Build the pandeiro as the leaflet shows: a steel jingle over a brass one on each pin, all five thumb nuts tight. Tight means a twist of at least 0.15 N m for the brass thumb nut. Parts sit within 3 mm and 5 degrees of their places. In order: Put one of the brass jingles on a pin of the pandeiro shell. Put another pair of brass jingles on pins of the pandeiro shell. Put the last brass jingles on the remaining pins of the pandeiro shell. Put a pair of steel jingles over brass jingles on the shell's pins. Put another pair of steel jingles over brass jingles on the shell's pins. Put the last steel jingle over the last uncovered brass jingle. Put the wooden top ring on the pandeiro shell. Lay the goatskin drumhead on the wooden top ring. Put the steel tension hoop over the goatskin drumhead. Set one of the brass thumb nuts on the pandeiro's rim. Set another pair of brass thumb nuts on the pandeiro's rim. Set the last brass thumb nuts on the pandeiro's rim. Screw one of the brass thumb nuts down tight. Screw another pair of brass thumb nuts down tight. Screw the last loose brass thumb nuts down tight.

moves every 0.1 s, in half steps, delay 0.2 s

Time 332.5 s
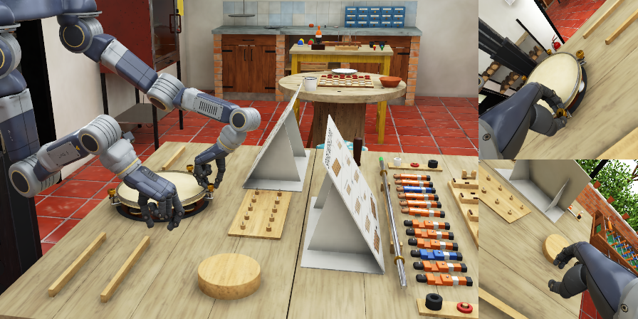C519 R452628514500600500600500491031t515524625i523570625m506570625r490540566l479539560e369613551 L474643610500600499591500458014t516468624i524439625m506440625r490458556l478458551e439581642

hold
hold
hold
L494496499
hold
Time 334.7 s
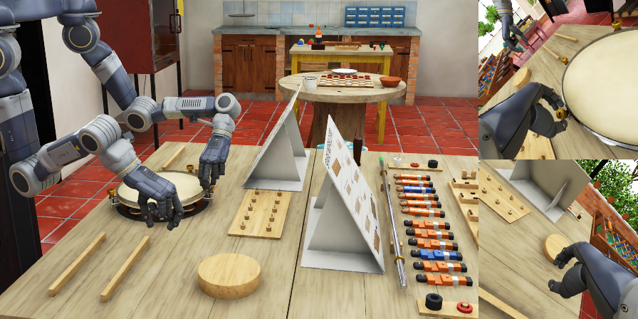C519 R452628515500600500600500491031t515524625i523570625m506570625r490540566l479539560e369613551 L473643610500600500514500599026t514474625i523433625m506433625r490460562l479461557e407607660

L496500499502390500500r500500502
L498498498502392500500r500500502
L498498498500394500500
L498500498502400500500r500499501
L498500498502406500500
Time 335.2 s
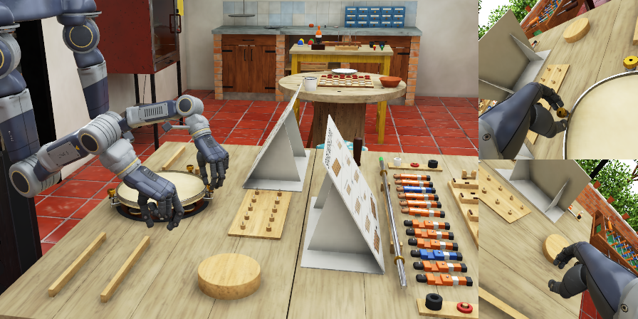C519 R452628514500600500600500491031t515524625i523570625m506570625r490540566l479539560e369613551 L473643610499600500422500562026t514474625i523433625m506433625r490461565l479461560e383614652

L500500498502406500500
L500502498502404500500e536498487
L500500498502402500500
L497500496502396500500
L500498498502390502500
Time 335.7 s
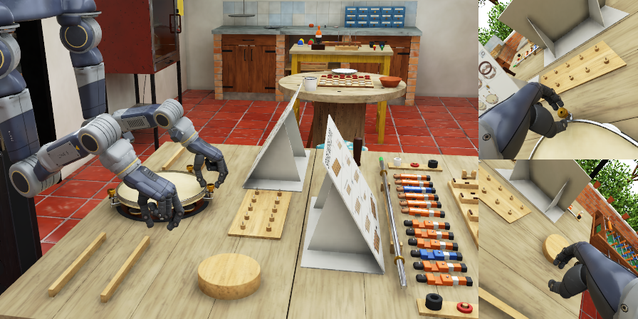C519 R452628515500600500600500491031t515524625i523570625m506570625r490540566l479539560e369613551 L473643610500600499403500477026t514474625i523433625m506433625r490460566l479461560e388613649

L500498498502388502500
L498498498502402502500
L496496499502444502500
hold
L496498501
